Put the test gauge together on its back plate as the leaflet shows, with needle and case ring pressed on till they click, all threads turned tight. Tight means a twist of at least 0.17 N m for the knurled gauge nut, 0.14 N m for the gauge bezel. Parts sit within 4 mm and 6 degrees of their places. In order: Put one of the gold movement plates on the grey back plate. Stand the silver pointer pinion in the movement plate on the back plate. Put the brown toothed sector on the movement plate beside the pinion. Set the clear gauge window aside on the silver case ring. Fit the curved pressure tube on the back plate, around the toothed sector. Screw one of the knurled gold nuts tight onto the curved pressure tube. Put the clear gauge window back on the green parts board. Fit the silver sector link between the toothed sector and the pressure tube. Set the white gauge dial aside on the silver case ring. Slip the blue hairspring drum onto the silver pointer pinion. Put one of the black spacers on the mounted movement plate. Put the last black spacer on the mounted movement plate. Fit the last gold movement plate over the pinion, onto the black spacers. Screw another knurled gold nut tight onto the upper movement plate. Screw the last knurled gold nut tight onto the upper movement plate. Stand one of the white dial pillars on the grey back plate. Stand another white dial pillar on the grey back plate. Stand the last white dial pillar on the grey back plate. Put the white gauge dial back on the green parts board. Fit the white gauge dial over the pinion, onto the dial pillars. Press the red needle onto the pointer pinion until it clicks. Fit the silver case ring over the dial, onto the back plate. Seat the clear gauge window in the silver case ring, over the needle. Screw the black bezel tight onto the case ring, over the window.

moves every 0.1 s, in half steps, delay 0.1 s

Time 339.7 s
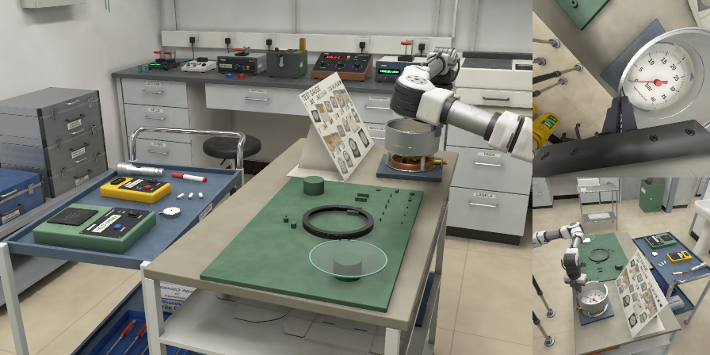C520 R628624673498600501431498572004e588574592

R499506502
R500508500
R500508500
R500508500
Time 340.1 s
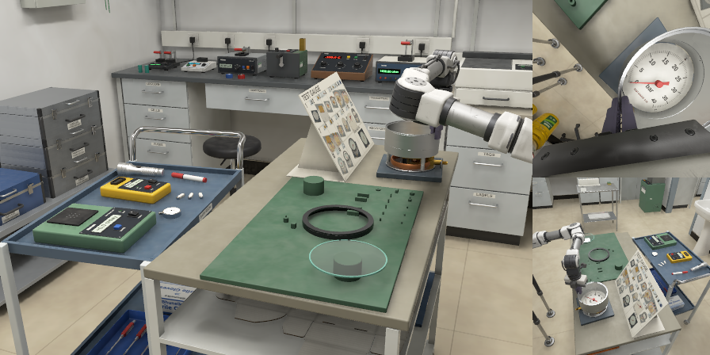C520 R627626673498600501431498572004e588575592

R499508502
R500508500
R500508500e500498500
R498506499e500498500
